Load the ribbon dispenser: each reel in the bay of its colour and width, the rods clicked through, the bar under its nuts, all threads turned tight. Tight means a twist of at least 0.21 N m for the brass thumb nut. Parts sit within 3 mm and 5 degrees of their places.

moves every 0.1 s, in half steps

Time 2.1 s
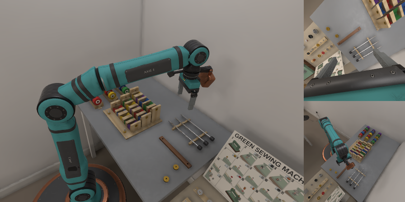C537 R547623416500600500474500596110

R498498498
R491500504
R482504510500502500500
R461510527500506500500
R438518543500510502500
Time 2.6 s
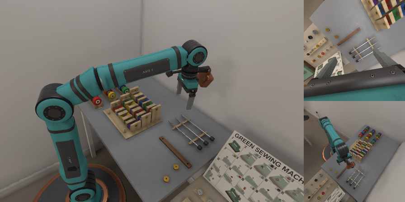C537 R545624418500600500475500597110

R415526560500514502500
R400532572500516502500
R391536578502518502500
R389538581502518502500
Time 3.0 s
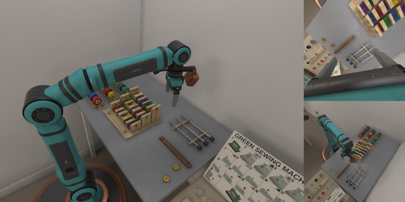C537 R530629429499600500483500599110

R387538581502518502500
R387536581502518502500
R387536581503518503500
R387538581503520503500
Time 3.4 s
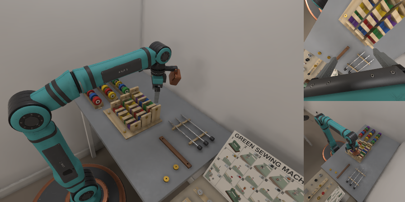C537 R511636443498600501494499600110

R387538581503520503500
R388538583503518503500
R387536581501518504500
R387536581501518504500
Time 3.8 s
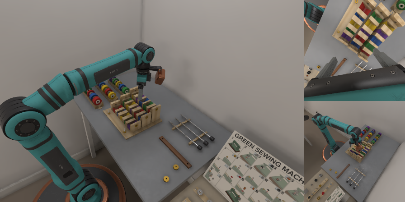C537 R493643456497600501505499600110

R396534575503518503500
R410530566503514503500
R433522548502510502500
R456512531502506502500
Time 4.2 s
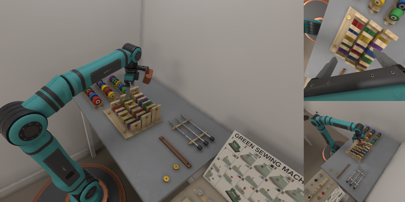C537 R479648467496600502513498599110

R475506516
R487502507500502502500
hold
R498498500
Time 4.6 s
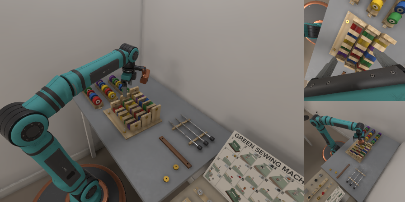C537 R475649470496600502515498599110

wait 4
R497496497
hold
hold
hold
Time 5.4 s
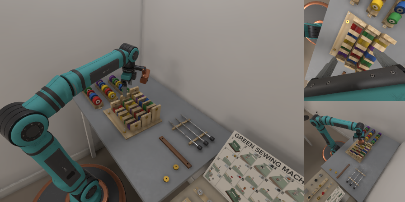C537 R474649470495600502515498599110

R496498499
R489500505
R477504516
R454510531
